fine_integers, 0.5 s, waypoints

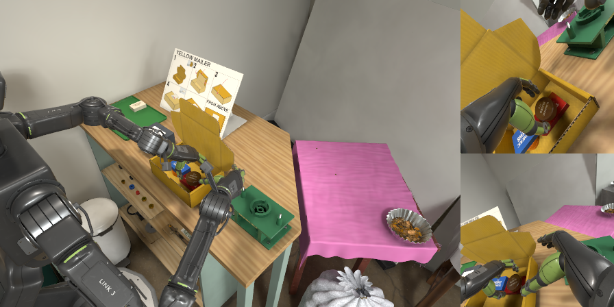R 492 -275 179, 24 83 -51, 96 -28 0, 96, tips 15 -12 123, 21 106 124, 4 106 125, -13 107 122, -28 104 102. L 503 -119 71, 10 3 -99, -92 38 -9, 67, tips 15 -6 124, 23 -87 125, 6 -88 126, -10 -41 64, -22 -40 58. Base. Camera 20 -778 883, 54 52 -67, 69 -72 0
49207,-27544,17946,-18505,-13816,-10512,9600,1494,-1204,12306,2111,10565,12424,395,10633,12532,-1255,10669,12163,-2815,10436,10223,50263,-11908,7103,-16998,25212,-562,6685,1530,-579,12422,2338,-8749,12526,590,-8778,12552,-972,-4079,6440,-2169,-3952,5837,0,0,0

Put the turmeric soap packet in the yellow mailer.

49185,-27509,17962,-18510,-13824,-10515,9600,1492,-1200,12307,2112,10562,12425,393,10631,12533,-1256,10665,12164,-2816,10434,10224,49575,-3970,12690,-18306,24263,-902,6678,1546,-586,12424,2331,-8731,12526,585,-8843,12555,-971,-3978,6611,-2072,-3956,5920,-3,-2,0
